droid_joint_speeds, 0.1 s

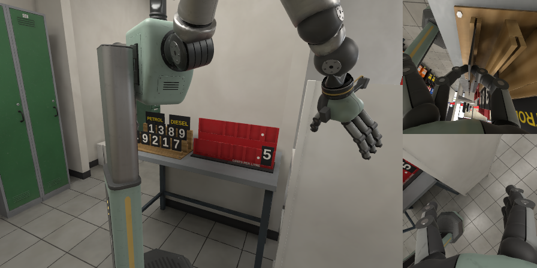R joints 16 142 -68 126 7 16 -158, 354 -562 383, 58 8 -81, 0 -100 -10, 126, tips 0 -75 145, 23 74 147, 0 74 147, -23 74 147. L joints 48 107 -124 80 -10 50 -67, 90 640 119, 20 -45 -87, 83 55 -10, 0, tips 0 10 146, 23 -103 129, 0 -8 148, -23 -103 129. Torso joints 891. Base. Camera -239 -831 529, 49 82 -28, 86 -50 4

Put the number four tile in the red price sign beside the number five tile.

[0.00, 0.00, 0.00, 0.00, 0.00, 0.00, 0.00, 0.00, 0.000, 0.000, 0.000, 0.000, 0.000, 0.000, 0.000, 0.000, 0.000, 0.000, 0.000, 0.000, -0.05, 0.05, 0.07, 0.06, -0.04, -0.01, -0.03, 1.00, 0.000, -0.084, -0.060, 0.000, 0.030, 0.030, 0.000, 0.122, -0.100, 0.000, 0.020, 0.010, 0.000, 0.000, 0.000, 0.00]
